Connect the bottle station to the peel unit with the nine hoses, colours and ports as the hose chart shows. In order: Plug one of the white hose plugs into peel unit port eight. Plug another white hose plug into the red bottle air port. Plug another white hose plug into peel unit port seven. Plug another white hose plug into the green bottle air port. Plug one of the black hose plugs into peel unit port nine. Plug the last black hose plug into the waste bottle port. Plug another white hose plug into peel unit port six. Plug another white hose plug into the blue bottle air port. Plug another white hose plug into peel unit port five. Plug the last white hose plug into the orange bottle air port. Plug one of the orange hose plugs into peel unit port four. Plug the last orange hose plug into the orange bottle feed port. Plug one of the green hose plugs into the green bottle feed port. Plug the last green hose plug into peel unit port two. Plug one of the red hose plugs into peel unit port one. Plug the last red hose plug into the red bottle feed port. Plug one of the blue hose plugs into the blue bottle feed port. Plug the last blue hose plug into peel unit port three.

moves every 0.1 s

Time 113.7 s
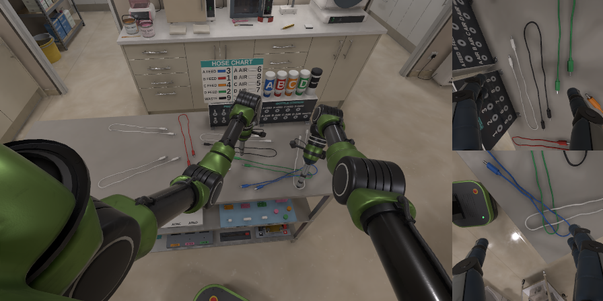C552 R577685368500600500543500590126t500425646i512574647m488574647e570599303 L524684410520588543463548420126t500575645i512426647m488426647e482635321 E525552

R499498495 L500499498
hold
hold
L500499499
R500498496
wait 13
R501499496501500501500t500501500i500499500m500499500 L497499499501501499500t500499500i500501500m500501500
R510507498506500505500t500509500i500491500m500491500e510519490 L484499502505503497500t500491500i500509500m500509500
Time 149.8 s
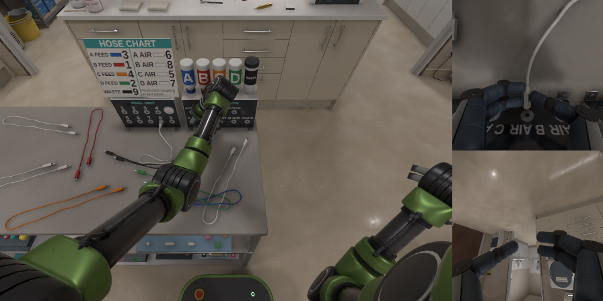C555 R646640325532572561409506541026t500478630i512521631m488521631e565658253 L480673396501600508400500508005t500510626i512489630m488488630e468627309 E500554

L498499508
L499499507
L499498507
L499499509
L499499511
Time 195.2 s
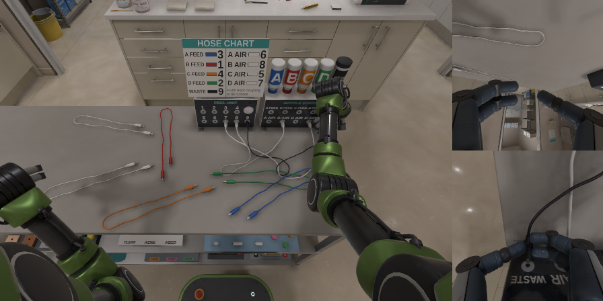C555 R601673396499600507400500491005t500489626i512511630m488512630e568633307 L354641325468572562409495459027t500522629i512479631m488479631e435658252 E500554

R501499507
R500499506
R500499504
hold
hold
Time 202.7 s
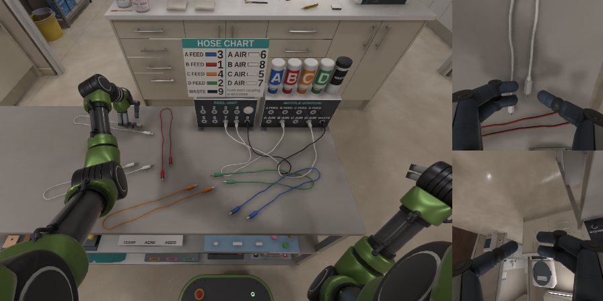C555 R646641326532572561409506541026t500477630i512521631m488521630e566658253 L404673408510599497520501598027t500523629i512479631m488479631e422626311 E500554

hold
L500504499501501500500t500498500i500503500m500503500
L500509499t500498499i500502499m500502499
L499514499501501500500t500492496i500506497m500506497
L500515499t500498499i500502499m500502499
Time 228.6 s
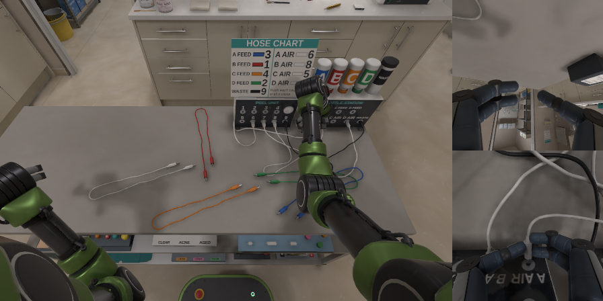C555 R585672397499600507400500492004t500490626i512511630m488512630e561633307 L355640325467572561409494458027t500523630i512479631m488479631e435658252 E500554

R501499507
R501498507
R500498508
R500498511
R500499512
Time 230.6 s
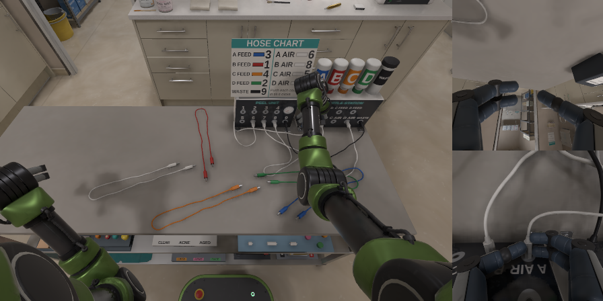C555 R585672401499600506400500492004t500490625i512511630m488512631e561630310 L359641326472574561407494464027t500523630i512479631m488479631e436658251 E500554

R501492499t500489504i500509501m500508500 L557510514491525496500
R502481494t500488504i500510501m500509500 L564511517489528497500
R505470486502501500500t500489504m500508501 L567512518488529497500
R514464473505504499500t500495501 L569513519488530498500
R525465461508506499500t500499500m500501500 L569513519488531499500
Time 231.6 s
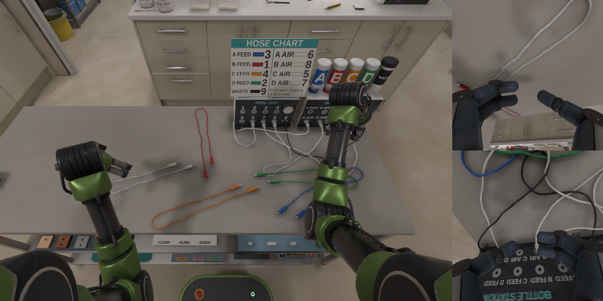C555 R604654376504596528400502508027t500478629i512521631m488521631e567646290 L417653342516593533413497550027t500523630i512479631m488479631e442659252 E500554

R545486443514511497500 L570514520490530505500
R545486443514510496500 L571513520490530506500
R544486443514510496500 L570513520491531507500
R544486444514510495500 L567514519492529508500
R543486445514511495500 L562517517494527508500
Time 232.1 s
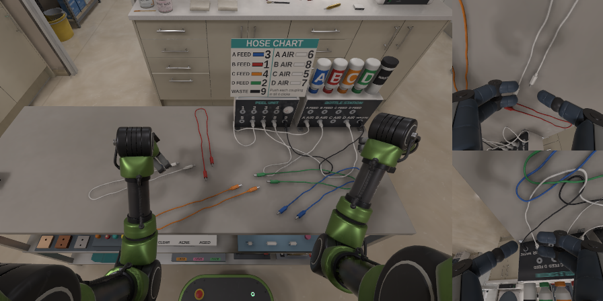C555 R624647352514587547403503524027t500478629i512521631m488521631e569654270 L448659350515598511444499583027t500523630i512479631m488479631e446657261 E500554

R542487447513510494500 L550523513496521506500
R539487450512510494500 L537527510497516504500
R534489456510508495500 L521529505499509502500
R528490463509507495500 L509526502500505501500
R522492470507506496500 L502518500
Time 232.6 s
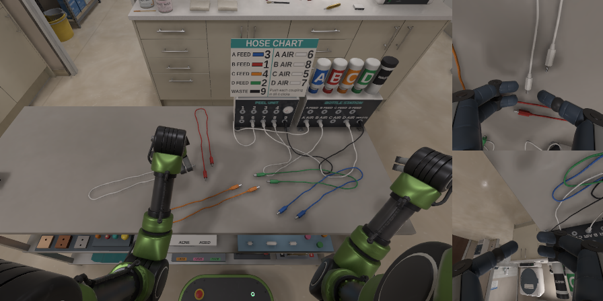C555 R641642332528576559407505537027t500478629i512521631m488521631e567657256 L463670354509599503464500593027t500523630i512479631m488479631e449657262 E500554

R517494477506505497500
R510496486
R505498493
hold
hold
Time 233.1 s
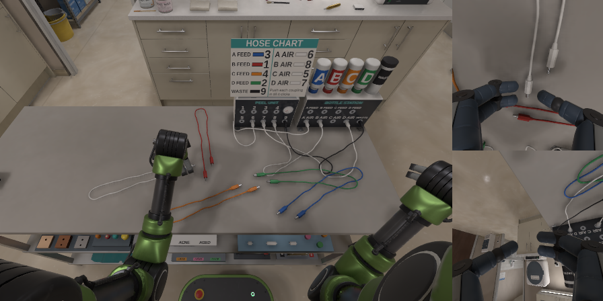C555 R646641326532572561409505542027t500478629i512521631m488521631e566658253 L463673355510599504465500594027t500523630i512479631m488479631e448657261 E500554

R499499499
hold
hold
R498499499 L498500499
R497499499
L498500499
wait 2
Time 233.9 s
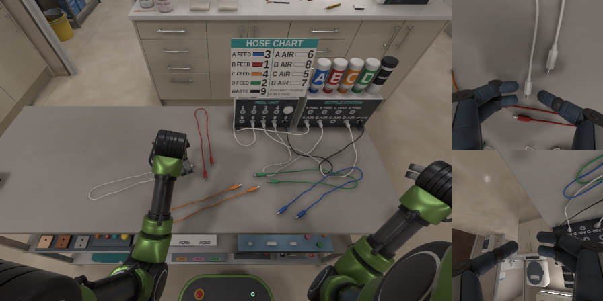C555 R645641326532572561409505542027t500478629i512521631m488521631e565658253 L463673355510599504465500594027t500523630i512479631m488479631e448657261 E500554

hold
L500505500t500498499i500501499m500501499
L500511500499500500500t500493497i500505498m500505498
L500516500t500497499i500502499m500502499
L500516500t500492496i500506498m500506498
L500514499t500499500i500501500m500501500
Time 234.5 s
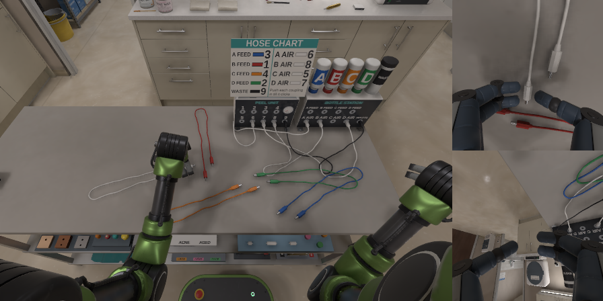C555 R645641326532572561409505542027t500478629i512521631m488521631e565658253 L463677355510600503465501594018t500518627i512482629m488482629e448657260 E500554

L500511499t500495498i500504499m500504499
L499506499t500504503i500498502m500498502
hold
hold
L500500499
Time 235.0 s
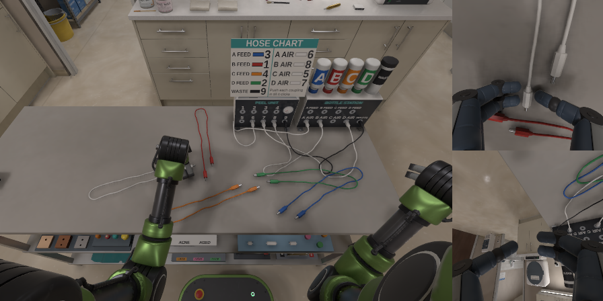C555 R645641326532572561409505542027t500478629i512521631m488521631e565658253 L463680355510600503465501594019t500519629i512482631m488482631e448658259 E500554

hold
hold
L499501499t500496501i500505500m500505500
hold
L499502499t500495500i500505500m500505500
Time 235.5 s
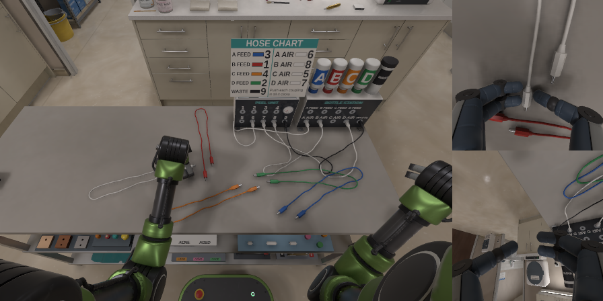C555 R645641326532572561409505542027t500478629i512521631m488521631e565658253 L463680355509599503465500594013t500516629i512486631m488486631e448658259 E500554

L500503499t500495500i500505500m500505500
L500504499t500495500i500505500m500505500
L500505498t500501501i500505500m500500499
Lt500497499i500502499m500503498
Lt500489493i500508495m500510494
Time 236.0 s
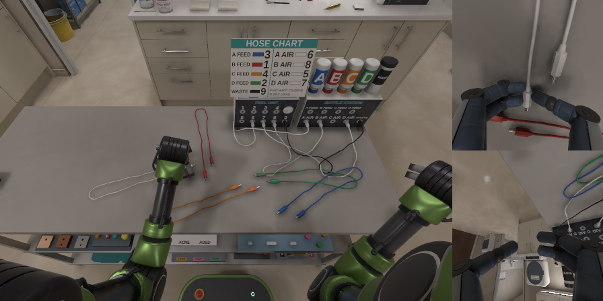C555 R645641326532572561409505542027t500478629i512521631m488521631e565658254 L463680355509599504465500594008t500514629i512489631m488487631e448658259 E500554

Lt500482488i500513492m500515492
Lt500481486i500515491m500516491
Lt500482487
Lt500483488i500514492
L499499498
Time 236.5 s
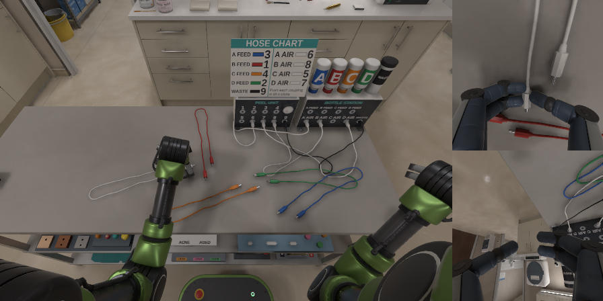C555 R645641326532572561409505542027t500478629i512521631m488521631e565658253 L463681355509600503465500594005t500511626i512490629m488488630e448658259 E500554

L500485498
L503469495
L513455486
L525453474
L539463461
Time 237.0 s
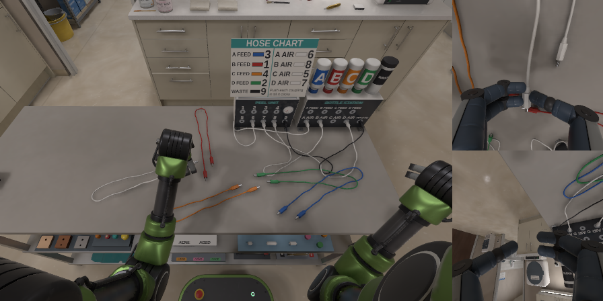C555 R645641326532572561409505542027t500478629i512521631m488521631e565658253 L469666349510599503465500594004t500510626i512490629m488488630e449657261 E500554

L548475452
L552485447
L552486448
L548482458499496499500
L539479475499491499500
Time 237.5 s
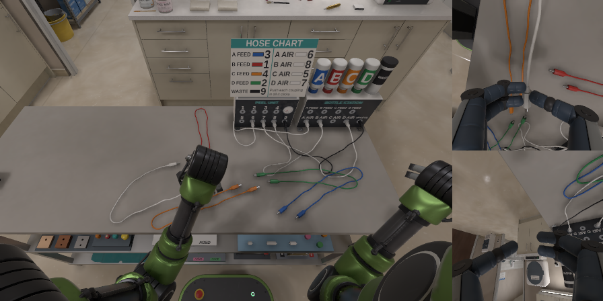C555 R645641326532572561409505542027t500478629i512521631m488521631e565658253 L488659331509600504464500593004t500510626i512490629m488488630e453658256 E500554

L519479507499483497500
L499482537500478497500
L486489556500474496500
L481494560500474497500
L482498554500476497500
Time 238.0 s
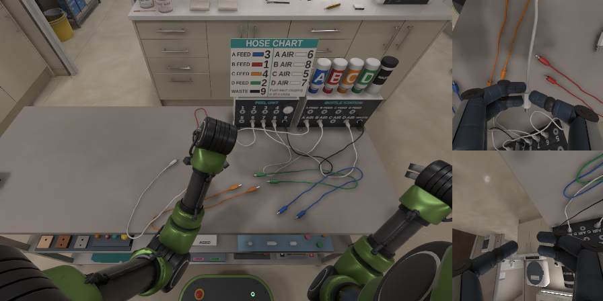C555 R645641326532572561409505542027t500478629i512521631m488521631e565658253 L490653344512599506437503577004t500510626i512490629m488488630e461653271 E500554

L485498544501480498500
L491499527502487499500
hold
hold
R499499499
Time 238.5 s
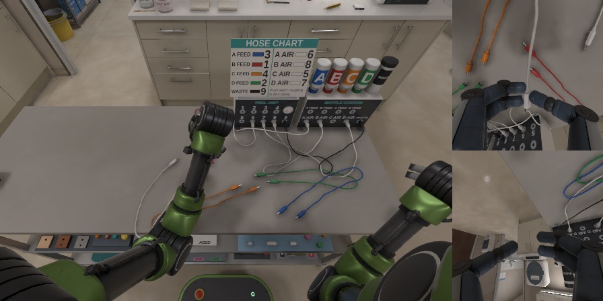C555 R645641326532572561409505542027t500478629i512521631m488521631e565658253 L487653356512599510423503564004t500510626i512490630m488488630e463650279 E500554

hold
B500499500
B500492500
B500479500
L501499499500500500500 B500464500
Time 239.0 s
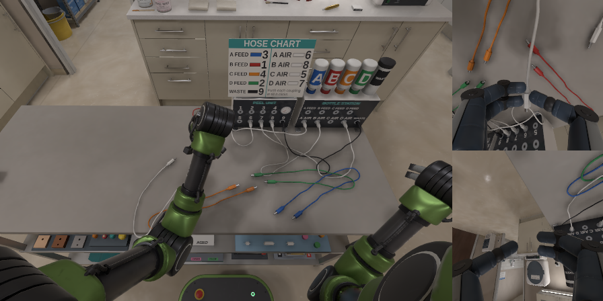C555 R646640326533572561409506542027t500478629i512521631m488521631e566658253 L488653356513599510423504564004t500510626i512490630m488488630e464650278 E500554

B500453500
B500447500
R503501499500500500500 B500445500
B500447500
B500453500
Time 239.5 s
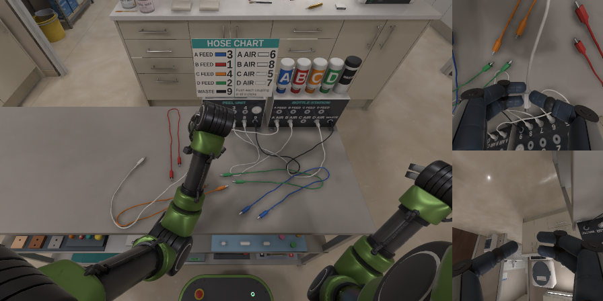C555 R645641326532572561409505542027t500478629i512521631m488521631e564658253 L486653356512599510423503564004t500510626i512490630m488488630e462650279 E500554

B500464500
B500477500
hold
hold
hold
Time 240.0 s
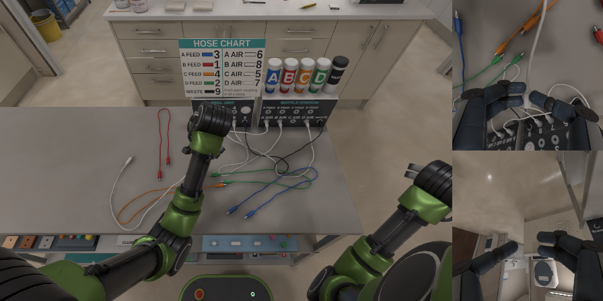C555 R644640326533572561409506542027t500478629i512521631m488521631e565658253 L486653356512599510423503564004t500510626i512490630m488488630e462650278 E500554

hold
hold
hold
hold
hold
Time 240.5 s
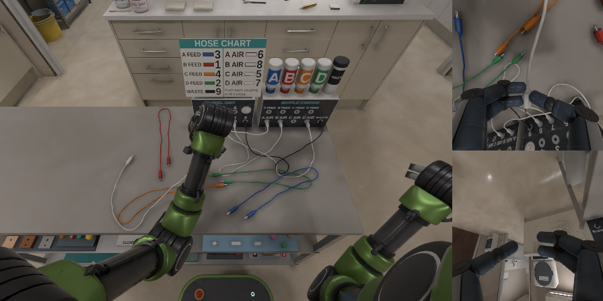C555 R645641326532572561409505542027t500478629i512521631m488521631e565658253 L486653356512599510423503564004t500510626i512490630m488488630e462650279 E500554

hold
L494499512499493499500
L490499527497486498500
L485499544498479497500
L480501553499475496500
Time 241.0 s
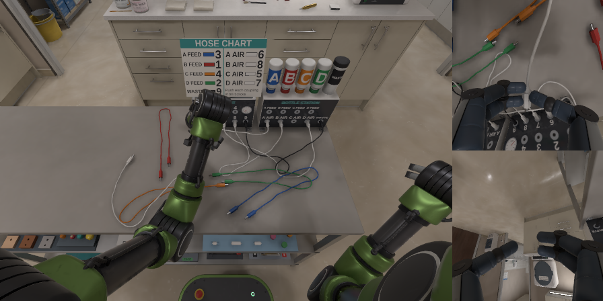C555 R645641326533572561409506542027t500478629i512521631m488521631e565658253 L483653367513599509414507550004t500510626i512490630m488488630e463647286 E500554

L478507557499472495500
L478513555498472494500
L482522547495475494500
L487529538493480495500
L491534530494486497500
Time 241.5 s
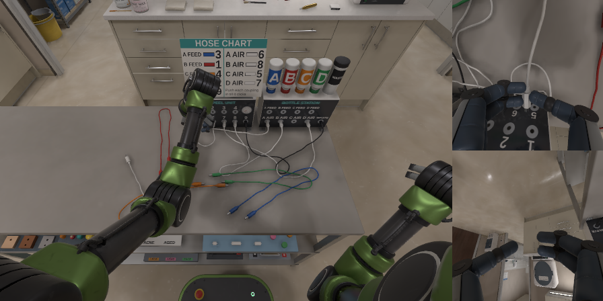C555 R645641326533572561409506542027t500478629i512521631m488521631e565658253 L476661388517598508402516514004t500510626i512490630m488488630e462636302 E500554

L494534524497492498500
L497530519500496499500
L498523514
L499513508
hold
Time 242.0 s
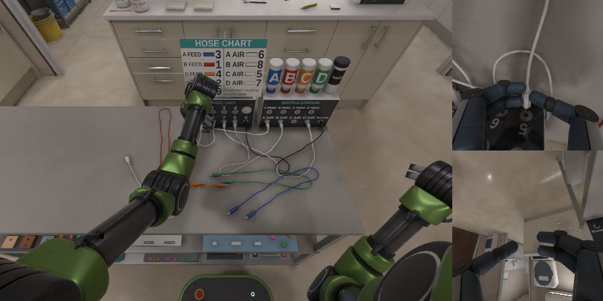C555 R645641326533572561409506542027t500478629i512521631m488521631e565658253 L475672395518598507402517509004t500510626i512490630m488488630e461631307 E500554

hold
hold
L500500499
hold
hold
hold
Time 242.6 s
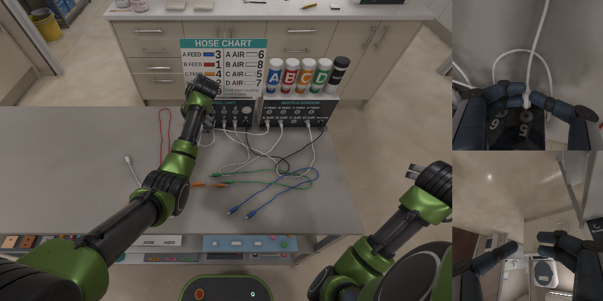C555 R645641326533572561409506542027t500478629i512521631m488521631e565658253 L475672396518598508402517509004t500510626i512490630m488488630e461631307 E500554

L499499503501499500500
L500500507502497500500
L500500509
L500499508
L499498508
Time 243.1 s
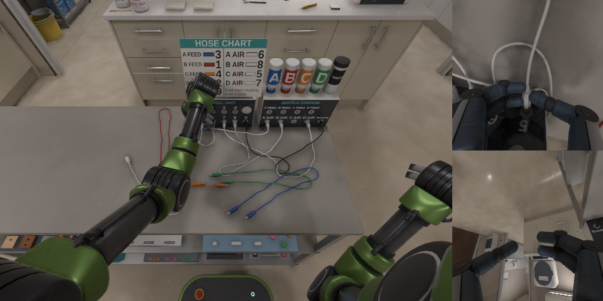C555 R645641326533572561409506542027t500478629i512521631m488521631e565658253 L475673398517598509402517507004t500510626i512490630m488488630e462629309 E500554

L499498507
L499499509
L499499511
L499499512
L499499513
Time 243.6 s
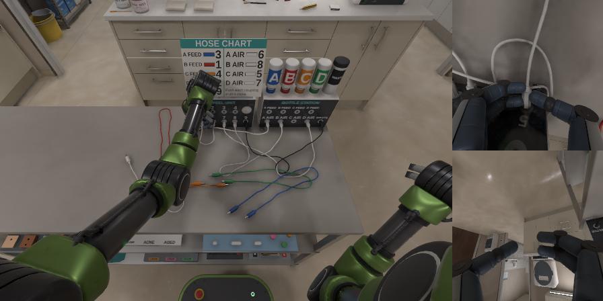C555 R645641326533572561409506542027t500478629i512521631m488521631e565658254 L475673403517598509402517507004t500510626i512490630m488488630e462626313 E500554

L499499514
L499499511
hold
L499499510
L499499506
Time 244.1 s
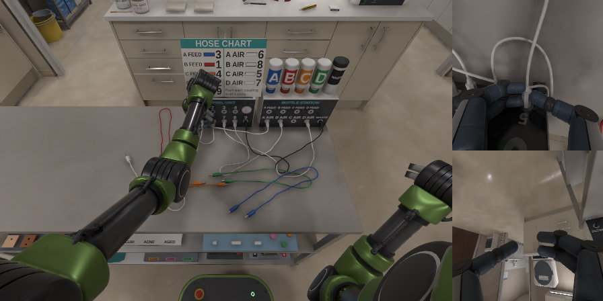C555 R645641327533572561409505542027t500478629i512521631m488521631e565658255 L475673404517598509402517507004t500510626i512489630m488488630e462624315 E500554

L499499502
L499499499501500500500
L499499496
hold
hold
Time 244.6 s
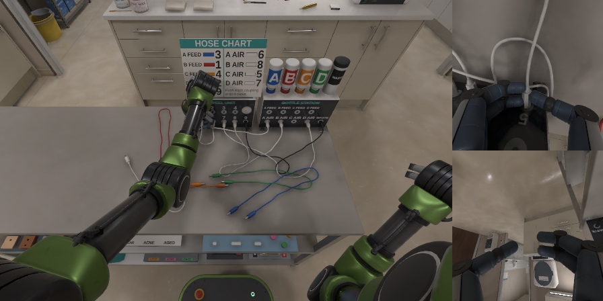C555 R645641326533572561409506542027t500478629i512521631m488521631e565658253 L475672401517598510402517507004t500510626i512490630m488488630e462627311 E500554

hold
hold
hold
R484501503499498501500 L499499499t500486491i500512493m500514492
R466503508498496501500 L499498499t500496497i500504497m500505496
R447506513496493502500 L499496499t500507502i500493500m500495499
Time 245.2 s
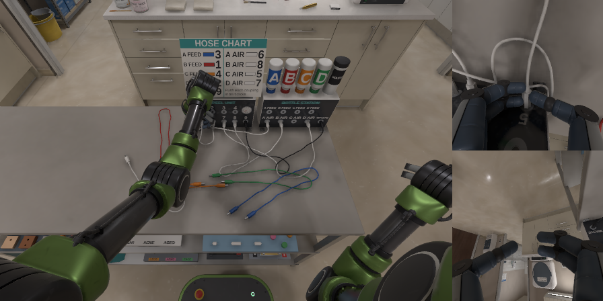C555 R641641327531573561408505540027t500478629i512521631m488521631e563658252 L475672401517598510402517507005t500511627i512489630m488488630e462627311 E500554

R437507516495491502500 L499492498t500511503i500490501m500491500
R430508518494490503500 L497480493t500512503i500489501m500491501
R427509519494490503500 L492469487501499500500t500508502i500493501m500494501
R426509520494490503500 L477464477503497501500t500503500i500497500
R426509520494490503500 L461467469506494501500
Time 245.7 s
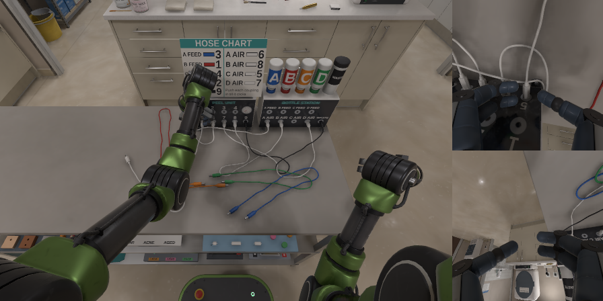C555 R611645335520579558404505527027t500478629i512521631m488521631e557659248 L473663398517598512402516506027t500523630i512478631m488479631e461629309 E500554

R426509520494489502500 L447476462509493502500t500499500
R425509520494489502500 L440484459510492503500
R425509520494489502500 L436488458510492504500
R426509521494490502500 L435490459509491504500
R426509521493490502500 L435490460508491504500
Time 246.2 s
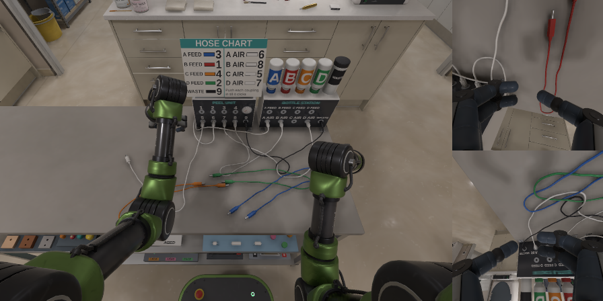C555 R579650344511584553401505511027t500478629i512521631m488521631e555659251 L448655382511595528401512497026t500522630i512479630m488479631e451644293 E500554

R426509521493490502500 L436490460508491504500
R429509519493490502500 L436490460508491505500
R434508518494490502500 L436490459509491505500
R442507515495491501500 L436490459509491506500
R452506513496493501500 L436490459509491506500
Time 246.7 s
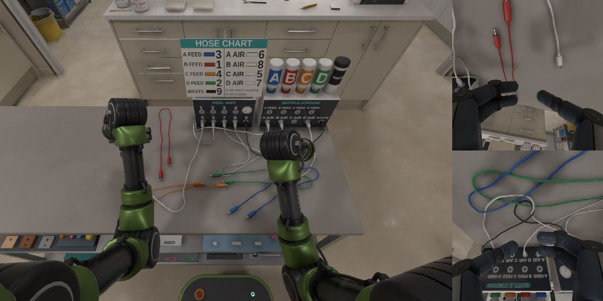C555 R549654353502589545400504497027t500478629i512521631m488521631e550657261 L420651365500591541401507485026t500522630i512479630m488479631e442652277 E500554

R470504508 L437490459509492506500
R486501504499498501500 L437490460508492506500
R497500500 L438490460508492506500
L438490460508492506500
L438490459509492507500
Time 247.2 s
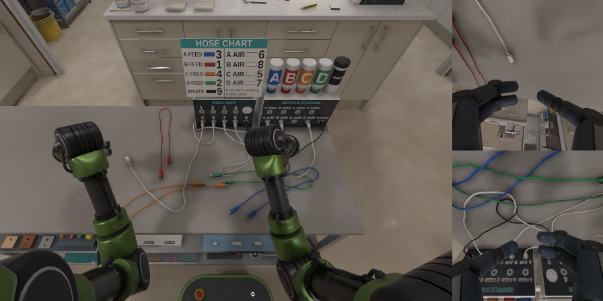C555 R541655355500590543400504493027t500478629i512521631m488521631e547656264 L391647348488585552404502473026t500522630i512479630m488479631e437657263 E500554

L438490460509492507500
L440490462508492507500
L444490464507493506500
L450491468506494506500
L457493472506494506500
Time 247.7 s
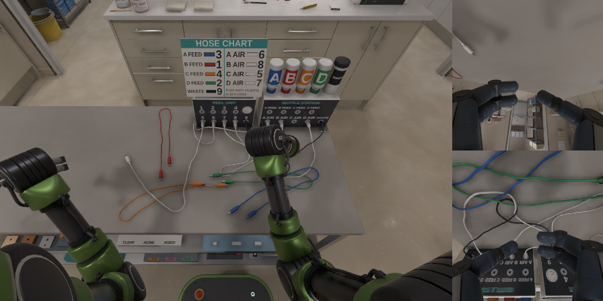C555 R541655355500590543400503493027t500478629i512521631m488521631e548656264 L367643333476577559407498464026t500522630i512479630m488479631e435658255 E500554

L466494477504495505500
L475495482503496504500
L485496489
hold
hold
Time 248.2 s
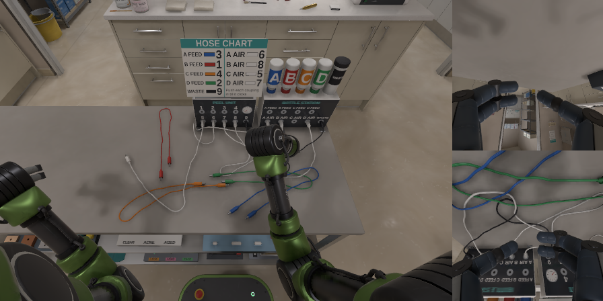C555 R541655355500590543400504493027t500478629i512521631m488521631e548656264 L354641325468572561409495459026t500522630i512479630m488479631e435658253 E500554

hold
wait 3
R502500499 L503499499
hold
hold
R502499499
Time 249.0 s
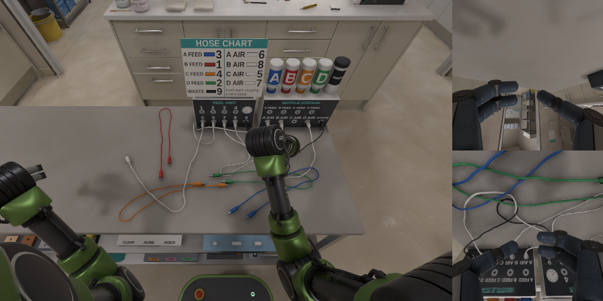C555 R541655355500590543400503493027t500478629i512521631m488521631e548656264 L355641325468572561409495459026t500522630i512479630m488479631e435658253 E500554

hold
R501499499
hold
B500504500
B500511500
B500521500
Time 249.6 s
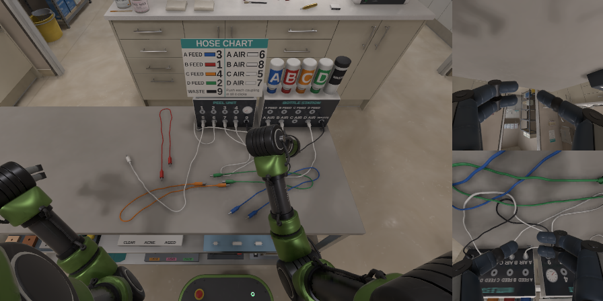C555 R541655355500590543400503493027t500478629i512521631m488521631e546656264 L354640325468572561409494459026t500522630i512479630m488479631e433658253 E500554

B499530500
B499539500
B499546499
B499553499
B499558500
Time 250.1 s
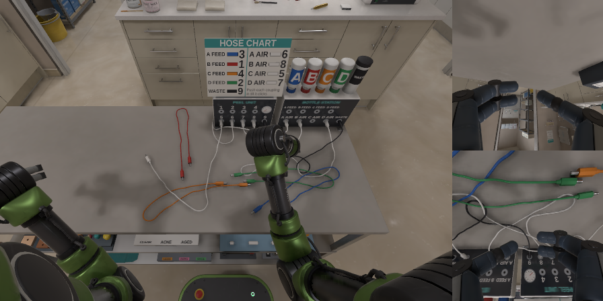C555 R541655355500590543400503493027t500478629i512521631m488521631e547656264 L354640325468572561409494459026t500522630i512479630m488479631e434658253 E500554

B499562500
B499565500
B499567499
B499568499
B498567500
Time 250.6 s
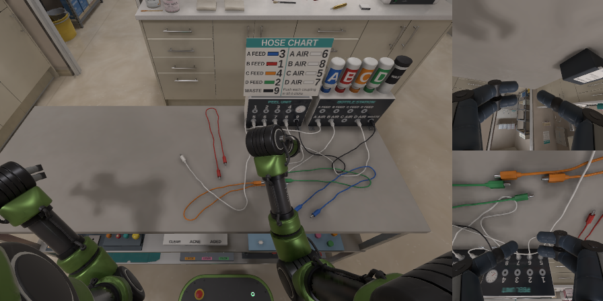C555 R542655355500590543400504493027t500478629i512521631m488521631e544656264 L355641325468572561409495459026t500522630i512479630m488479631e431658253 E500554

B498564500
B499560500
B499556500
B499551500
B499544499
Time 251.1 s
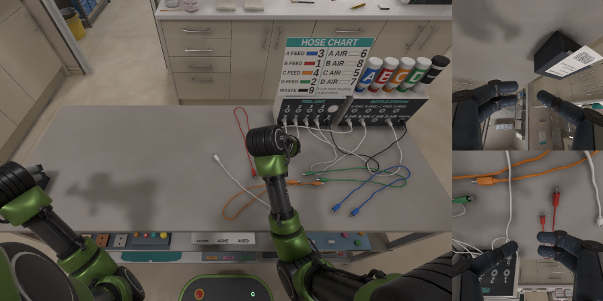C555 R542655355500590543400504493027t500478629i512521631m488521631e548656264 L355641325468572561409495459026t500522630i512479630m488479631e435658253 E500554

B500536499
B500527500
B500518500
B499509500
hold
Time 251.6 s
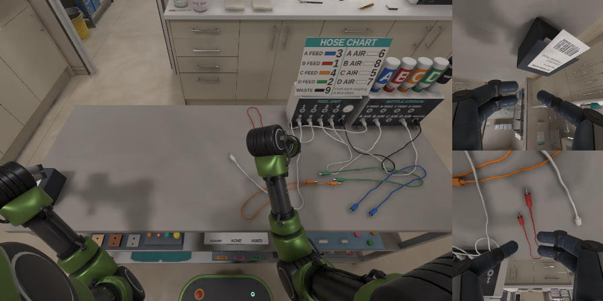C555 R543655355500590543400504493027t500478629i512521631m488521631e549656264 L356641325468572561409495459026t500522630i512479630m488479631e436658253 E500554

hold
L501499499
hold
hold
hold
